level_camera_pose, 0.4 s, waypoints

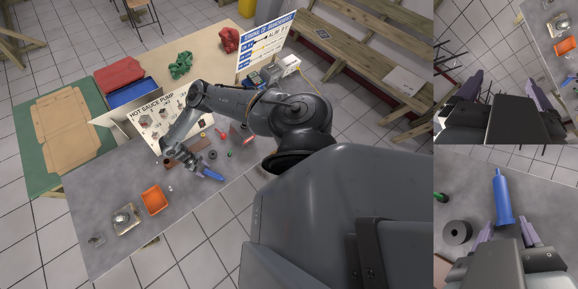R -72 877 233, 53 82 -23, -40 0 -92, 58. L -326 433 -361, 0 100 0, 19 0 98, 94. Base. Head -79 66. Camera 1717, 0 91 41, 100 0 0
R482719308553582477460500408058 L418608160500600500519500598094 B500500500 E500500

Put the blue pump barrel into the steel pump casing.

R482719308553582477460500408018
